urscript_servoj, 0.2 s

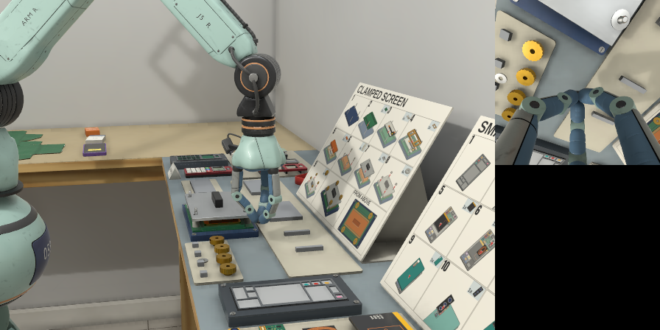R joints 19 30 100 3 42 -20, 467 -168 64, 0 -1 -100, 100 -2 0, 3, tips 0 -7 146, 9 5 147, -10 6 146. Torso joints 274. Base. Camera 250 -1191 410, 18 95 -24, 98 -19 -1
servoj([0.3310, 0.5181, 1.7470, 0.0566, 0.7388, -0.3472])
rq_move(250)
set_thumb([0.000, -0.007, 0.146])
set_index([0.009, 0.005, 0.147])
set_middle([-0.010, 0.006, 0.146])
set_torso([0.274])
set_base([0.000, 0.000, 0.0000])

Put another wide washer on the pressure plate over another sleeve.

servoj([0.2480, 0.4325, 1.8769, 0.0478, 0.6977, -0.2595])
rq_move(255)
set_thumb([0.000, -0.002, 0.143])
set_index([0.001, 0.001, 0.143])
set_middle([-0.003, 0.002, 0.142])
set_base([0.000, 0.000, 0.0001])
